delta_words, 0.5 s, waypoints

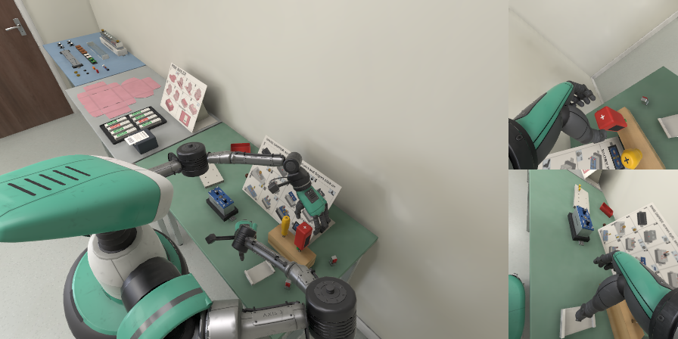R -53 903 547, 1 100 1, -2 -1 100, 96, tips 15 -12 123, 21 106 124, 4 106 125, -13 107 122, -28 104 102. L 170 783 545, 0 100 0, -66 0 75, 65, tips 15 -7 125, 21 -86 125, 4 -87 125, -13 -88 122, -27 -89 109. Base. Camera 1036, -1 70 72, 100 1 0

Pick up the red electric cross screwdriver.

R right 0t500500500i500500500m500500500r500500500l500500500 L left 7 down 23 tipaway 0 close 1t500500500i500500500m500500500r500500500l500500500 B500500500
